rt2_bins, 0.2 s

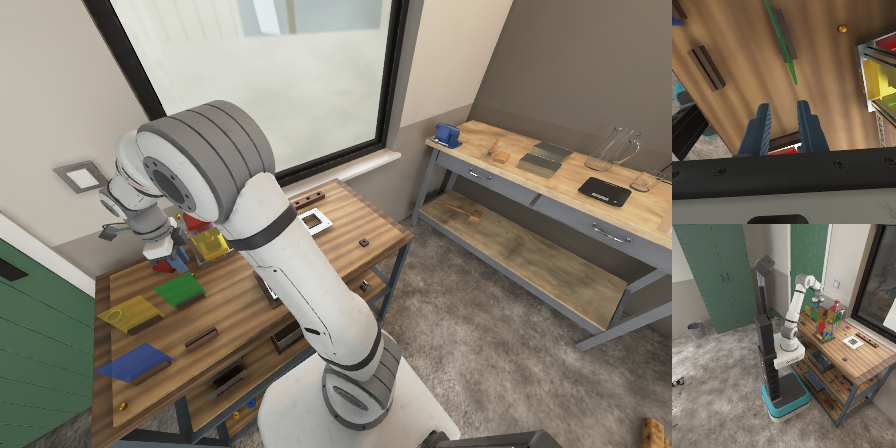R 525 254 203, 0 0 -100, 97 -23 0, 25. Base. Camera -8 105 707, 60 -39 -70, -55 -83 0

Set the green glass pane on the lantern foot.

0 125 152 119 127 128 163 196 128 128 128
